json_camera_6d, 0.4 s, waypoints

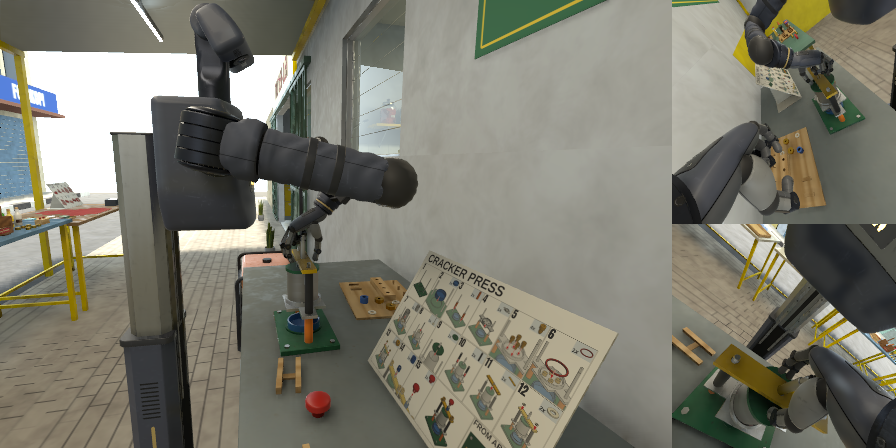R -89 89 932, -2 98 18, -97 3 -24, 50, tips 14 14 125, 24 79 125, 6 79 126, -10 40 62, -22 39 57. L -34 -82 1231, -1 98 17, -42 -16 90, 22, tips 16 -21 106, 17 -73 108, 7 -44 74, -10 -40 66, -22 -39 59. Base. Camera 466, 1 -98 -17
{"right": {"position": [-0.089, 0.089, 0.932], "rotation": [0.246, 0.178, -0.953, -0.969, 0.026, -0.245], "gripper": 0.050, "thumb": [0.014, 0.014, 0.125], "index": [0.024, 0.079, 0.125], "middle": [0.006, 0.079, 0.126], "ring": [-0.010, 0.040, 0.062], "little": [-0.022, 0.039, 0.057]}, "left": {"position": [-0.034, -0.082, 1.231], "rotation": [-0.910, 0.063, -0.410, -0.415, -0.163, 0.895], "gripper": 0.022, "thumb": [0.016, -0.021, 0.106], "index": [0.017, -0.073, 0.108], "middle": [0.007, -0.044, 0.074], "ring": [-0.010, -0.040, 0.066], "little": [-0.022, -0.039, 0.059]}, "base": [0.000, 0.000, 0.000]}

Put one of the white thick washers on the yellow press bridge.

{"right": {"position": [-0.083, 0.045, 0.913], "rotation": [0.213, 0.180, -0.960, -0.977, 0.021, -0.213], "gripper": 0.050, "thumb": [0.015, 0.014, 0.125], "index": [0.024, 0.079, 0.125], "middle": [0.006, 0.080, 0.126], "ring": [-0.010, 0.040, 0.065], "little": [-0.021, 0.039, 0.059]}, "left": {"position": [-0.006, -0.066, 1.218], "rotation": [-0.802, 0.096, -0.589, -0.597, -0.147, 0.789], "gripper": 0.022, "thumb": [0.016, -0.020, 0.106], "index": [0.017, -0.073, 0.108], "middle": [0.007, -0.044, 0.074], "ring": [-0.010, -0.040, 0.066], "little": [-0.022, -0.040, 0.060]}, "base": [0.000, 0.000, 0.000]}
